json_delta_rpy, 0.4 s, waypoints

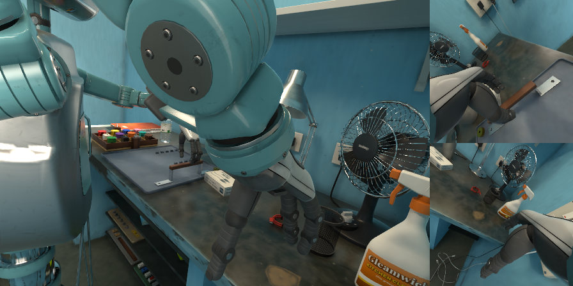R 302 -500 206, 0 0 -100, 100 0 0, 96, tips 15 -12 123, 21 106 124, 4 106 125. L 479 93 93, 0 0 -100, -26 97 0, 54, tips 15 -12 124, 21 -81 125, 4 -82 125. Base. Camera 134 -640 376, 51 82 -25, 86 -50 13

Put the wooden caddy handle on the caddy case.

{"right": {"position": {"x": 0.1, "y": 0.0, "z": -0.1}}, "left": {"position": {"x": 1.6, "y": 0.9, "z": -22.9}, "rotation": {"roll": -0.1, "pitch": -0.7, "yaw": 0.0}, "grip": 0.43, "thumb": {"thumb_x": 0.1, "thumb_y": -6.5, "thumb_z": 0.0}, "index": {"index_x": 0.0, "index_y": 8.0, "index_z": 0.0}, "middle": {"middle_x": 0.0, "middle_y": 7.4, "middle_z": 0.0}}, "base": {"forward": 0.0, "left": 0.1, "turn_left": 0.0}}
